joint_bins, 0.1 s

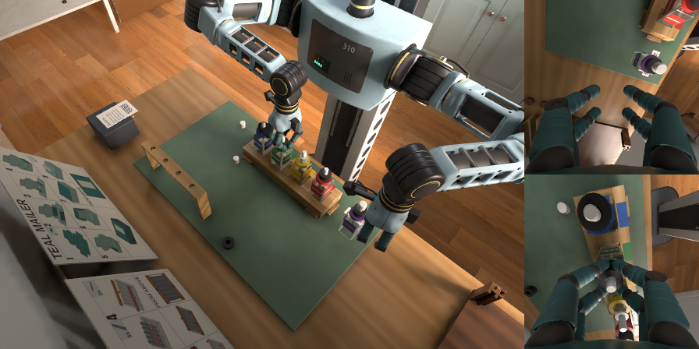R joints 106 16 -99 114 -78 80 107, 333 17 943, 0 0 -100, -98 19 0, 3, tips 19 -10 131, 19 9 130, -19 10 131, -19 -8 130. L joints 127 74 -113 106 -77 100 -132, 429 364 1026, -1 0 -100, -95 -30 1, 30, tips 18 23 131, 19 -23 131, -19 -24 132, -19 23 131. Torso joints 651. Base. Camera 803 404 1659, -40 -40 -83, -71 70 1

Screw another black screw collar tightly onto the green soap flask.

128 128 128 128 128 128 128 23 128 126 128 128 130 128 128 130 128 128 126 128 128 128 128 128 128 128 128 70 128 128 128 128 128 128 128 128 128 128 128 128 128 128 128 128
